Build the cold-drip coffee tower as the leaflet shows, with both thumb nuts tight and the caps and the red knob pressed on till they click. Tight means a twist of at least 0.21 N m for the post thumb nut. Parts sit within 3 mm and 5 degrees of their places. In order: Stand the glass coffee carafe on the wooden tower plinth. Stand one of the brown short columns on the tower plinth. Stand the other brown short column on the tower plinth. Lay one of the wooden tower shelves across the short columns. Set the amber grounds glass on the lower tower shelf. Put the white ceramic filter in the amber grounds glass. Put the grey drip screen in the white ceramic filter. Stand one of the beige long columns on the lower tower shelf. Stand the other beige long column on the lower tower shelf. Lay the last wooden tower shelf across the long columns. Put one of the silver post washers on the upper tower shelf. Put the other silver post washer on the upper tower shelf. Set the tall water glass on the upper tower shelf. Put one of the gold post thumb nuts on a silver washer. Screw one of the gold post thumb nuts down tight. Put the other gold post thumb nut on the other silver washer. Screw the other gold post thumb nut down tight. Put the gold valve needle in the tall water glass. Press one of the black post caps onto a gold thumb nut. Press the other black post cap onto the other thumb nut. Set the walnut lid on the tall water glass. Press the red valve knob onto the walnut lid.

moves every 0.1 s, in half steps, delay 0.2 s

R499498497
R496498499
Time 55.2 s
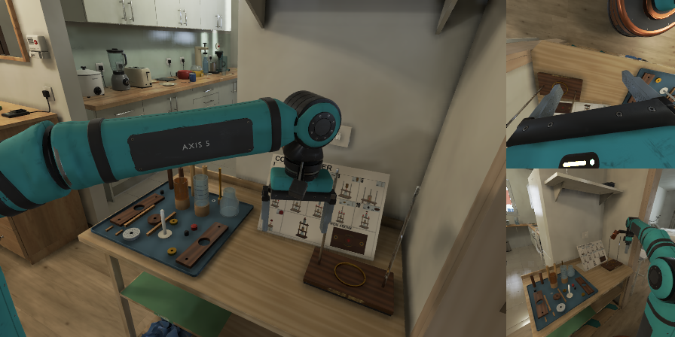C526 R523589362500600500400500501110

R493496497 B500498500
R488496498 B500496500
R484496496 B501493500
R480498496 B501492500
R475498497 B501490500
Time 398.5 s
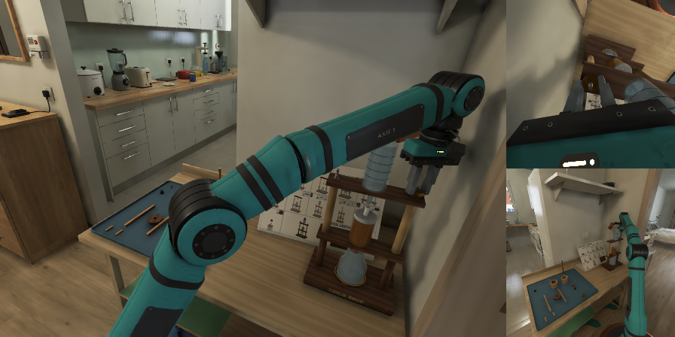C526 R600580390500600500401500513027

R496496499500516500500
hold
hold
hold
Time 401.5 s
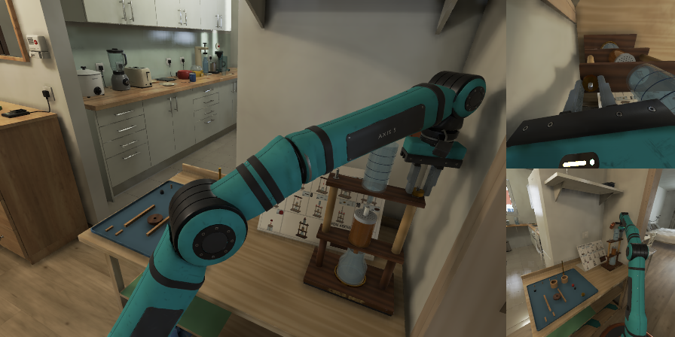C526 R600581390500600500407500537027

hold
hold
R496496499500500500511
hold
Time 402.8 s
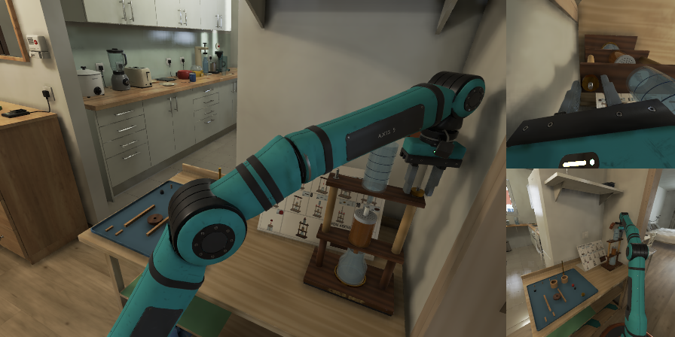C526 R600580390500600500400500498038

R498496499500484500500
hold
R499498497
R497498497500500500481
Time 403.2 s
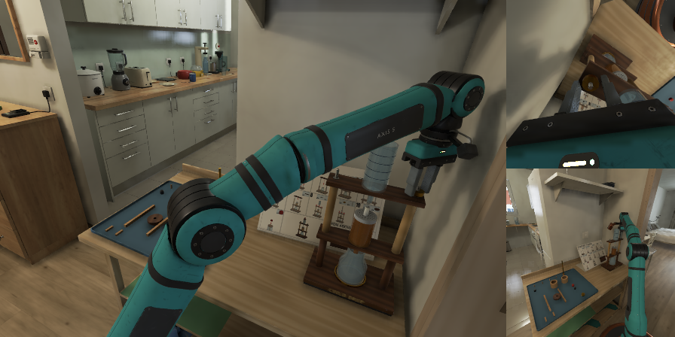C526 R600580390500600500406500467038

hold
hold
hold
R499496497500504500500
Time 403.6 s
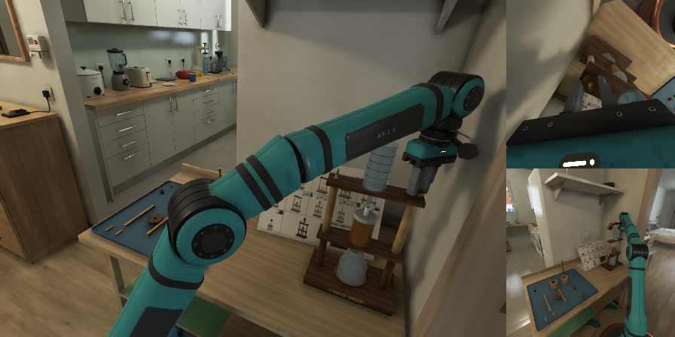C526 R600581390500600500406500466027

R499496497500536500500
R499496497500578500500
R499496497500612500500
R497496497500622500500
R496496499500592500500
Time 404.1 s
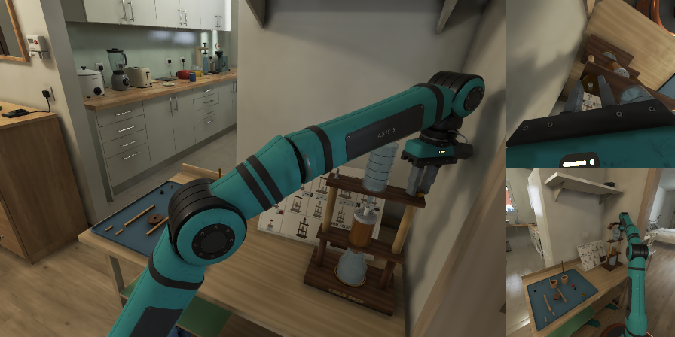C526 R600581390500600500400500494027

R496496499500550500490
hold
hold
hold
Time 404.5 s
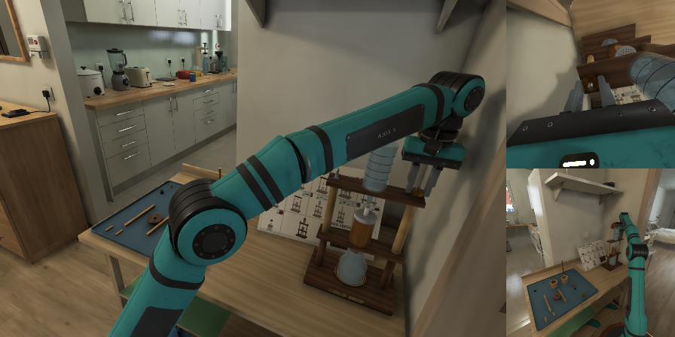C526 R600581390500600500410500543027

hold
hold
R497496497500500500511
hold
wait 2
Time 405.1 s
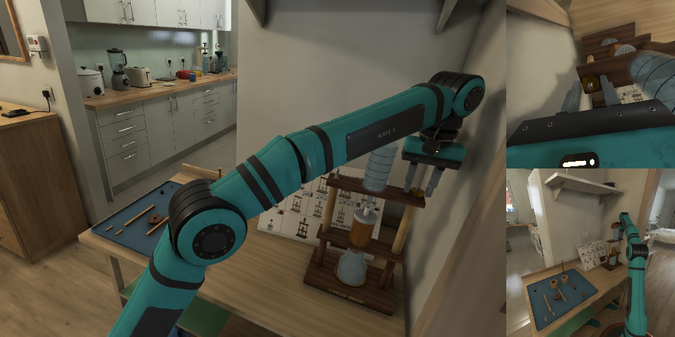C526 R600580390500600500410500543038

R499498497500484500500
R498498499500444500500
R498496499500404500500
R498496499502380501500
R497496497502388501500
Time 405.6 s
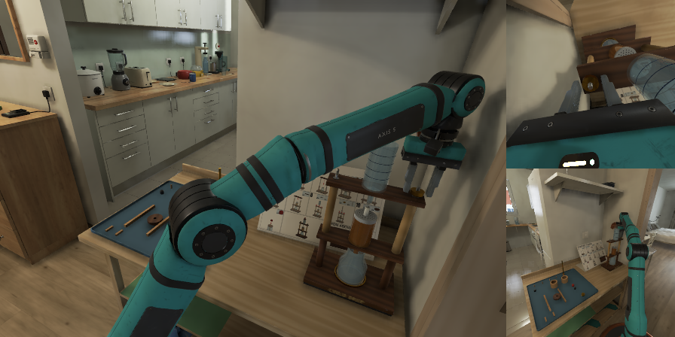C526 R600581390500600499403500526038

R497498497500428500500
R497498497500468500500
hold
hold
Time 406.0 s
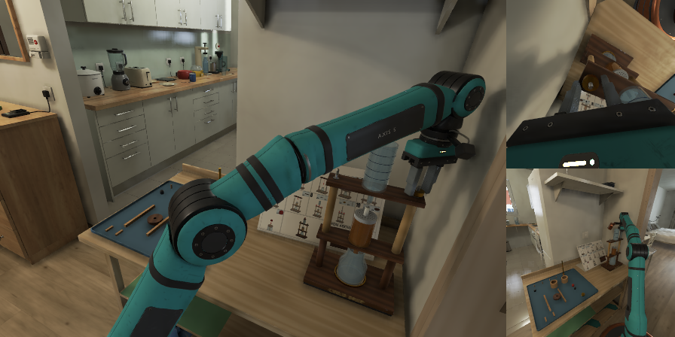C526 R600580390500600500405500468038

hold
R498496499500502500481
hold
hold
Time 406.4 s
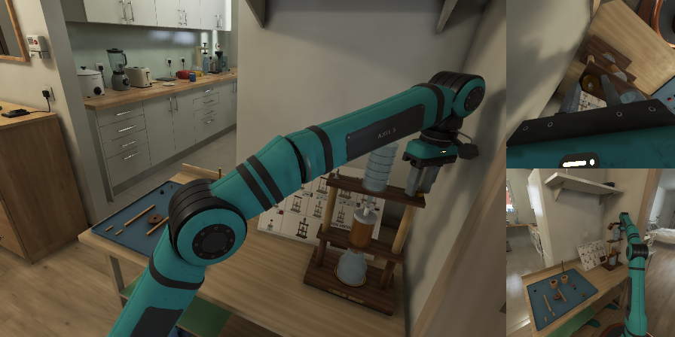C526 R600581390500600500406500467037

hold
R499496497500516500500
R499496497500556500500
R499496497500596500500
R499496497500620500500
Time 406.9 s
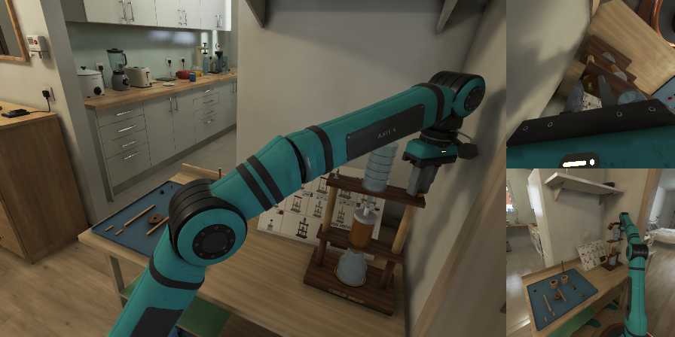C526 R600580390500600500404500472027

R497496497500612500500
R496496499500572500500
hold
hold
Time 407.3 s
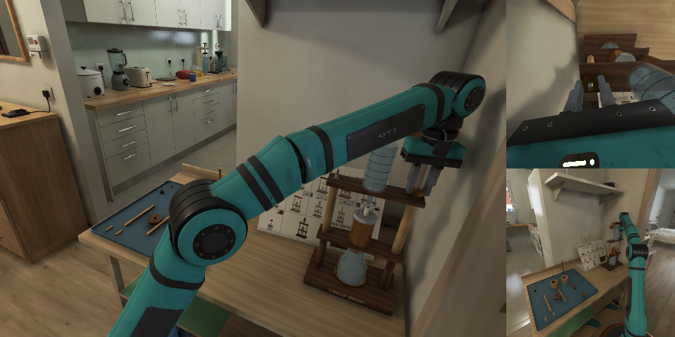C526 R600581390500600500407500537027

hold
R497496497500500500511
hold
hold
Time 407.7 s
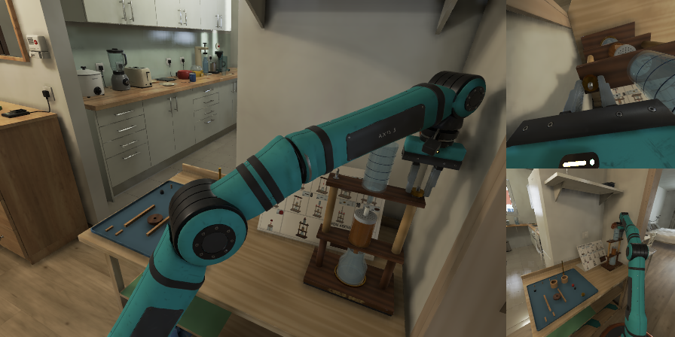C526 R600581390500600500410500543027

hold
R498498499500498500500
R498498499500464500500
R498498499500422500500
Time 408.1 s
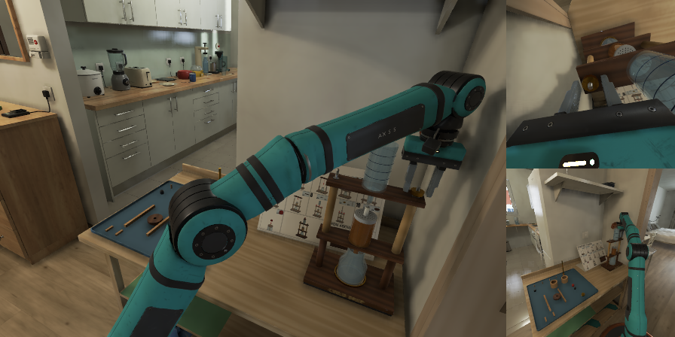C526 R600580390500600500410500543038

R499498497500388500500
R497496497500378500500
R497496497500408500500
R497496497500450500500
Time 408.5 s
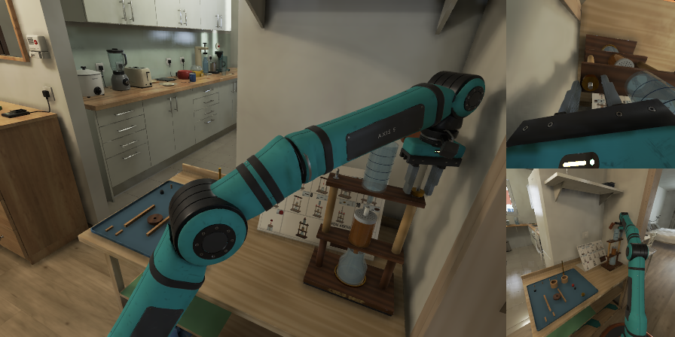C526 R600581390500600500401500489038

R499498497502484501500
hold
hold
R496496499500502500481
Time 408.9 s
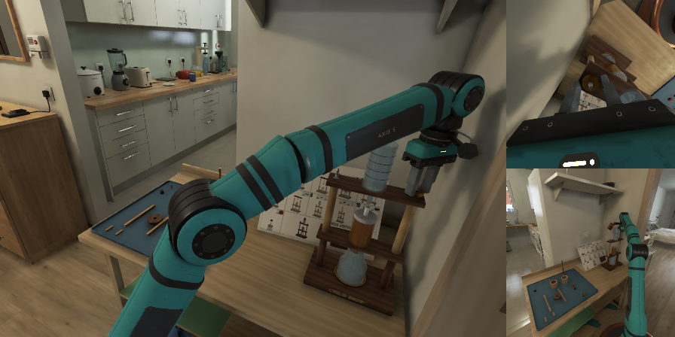C526 R601581390500600500406500466038

hold
hold
hold
R498496499500502500500
R498496499500534500500
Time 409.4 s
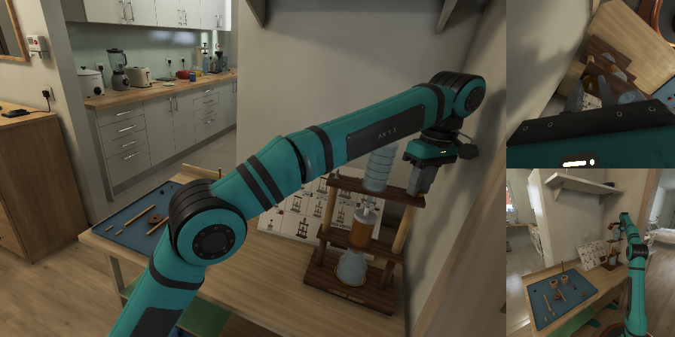C526 R600581390500600500406500467027

R498496499500578500500
R498496499500612500500
R498496499500624500500
R498496499500594500500
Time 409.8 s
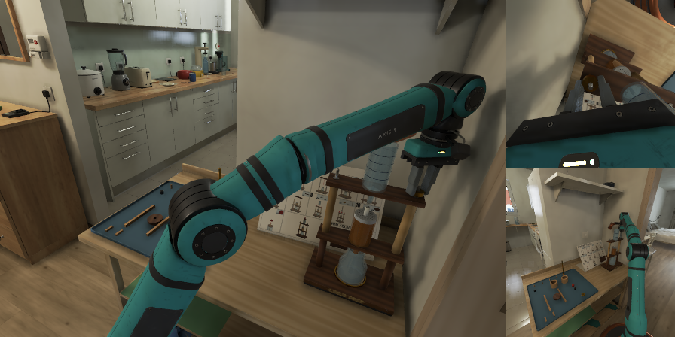C526 R600581390500600500400500503027

hold
R498496499500516500500
hold
hold
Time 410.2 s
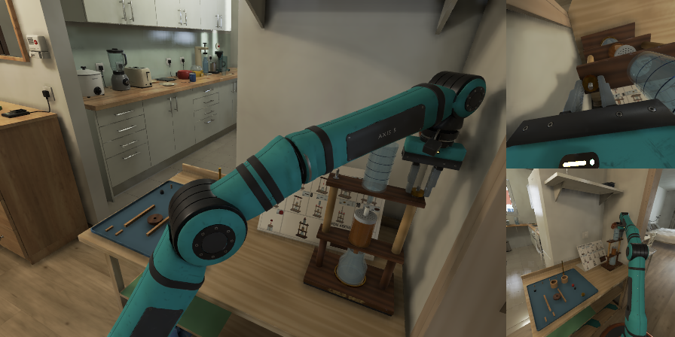C526 R600581390500600500410500543027

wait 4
R497496497500500500511
hold
R497496497
R499496497500474500500
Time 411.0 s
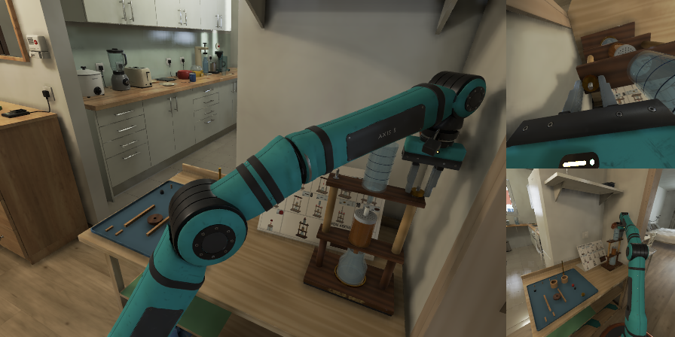C526 R600581390500600500410500543038

R498496499501430498500
R498498499501392498500
R496498499500376500500
R497496497500400500500
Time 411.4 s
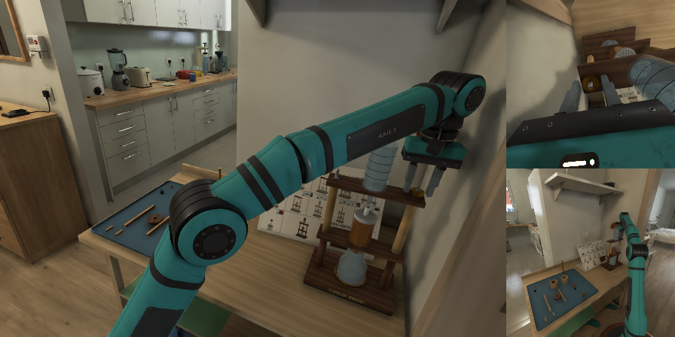C526 R601580390500600500402500521038

R499496497500442500500
hold
hold
R497498497
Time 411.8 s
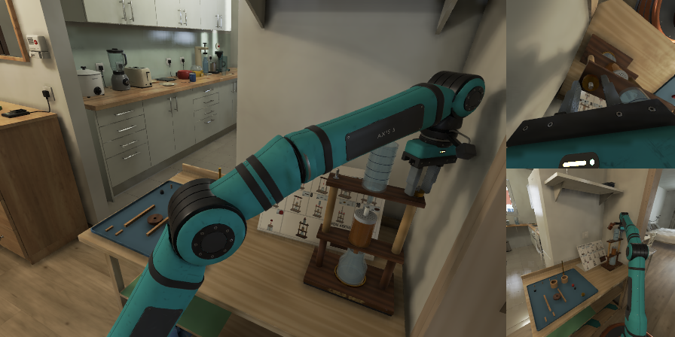C526 R600580390500600500406500467038

R497498497500500500481
hold
hold
hold
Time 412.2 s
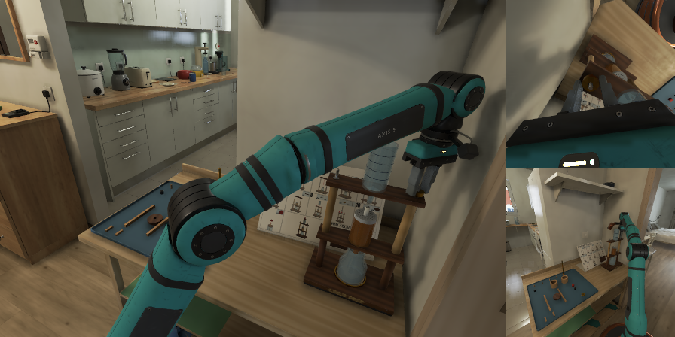C526 R600580390500600500406500467027

R498496499500510500500
R498496499500548500500
R498496499500590500500
R496496499500618500500
R496496499500618500500
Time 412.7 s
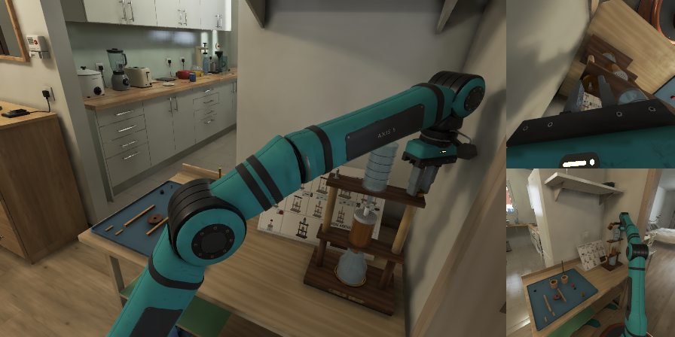C526 R600580390500600500402500481027

R496496499500580500500
R496496499500540500500
hold
hold
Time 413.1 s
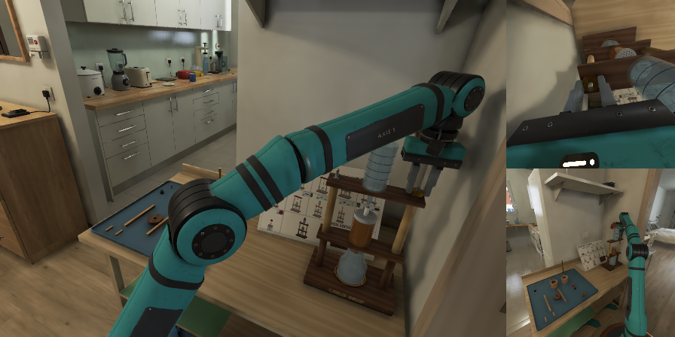C526 R600580390500600500409500542027

hold
R498496499500498500511
hold
hold
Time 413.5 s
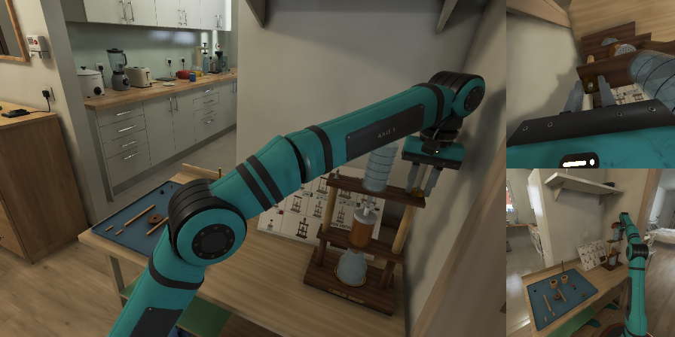C526 R600580390500600500410500544031

hold
R498498495500490500500
R497498497500452500500
R497498497500410500500
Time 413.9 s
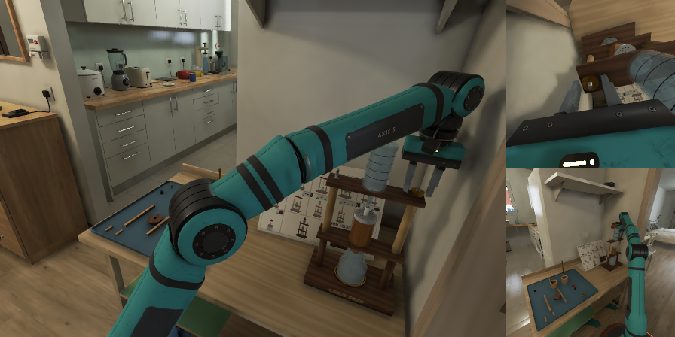C526 R600580390500600500409500542038

R498496499500382500500
R499496497500384500500
R499496497502420501500
hold
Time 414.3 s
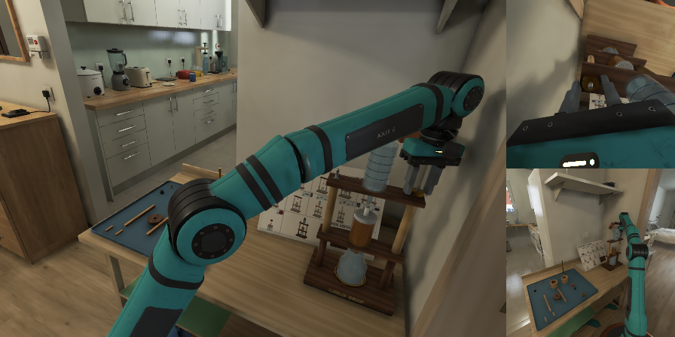C526 R600580390500600500401500483038

hold
R496498499500500500500
hold
R497496497500500500481
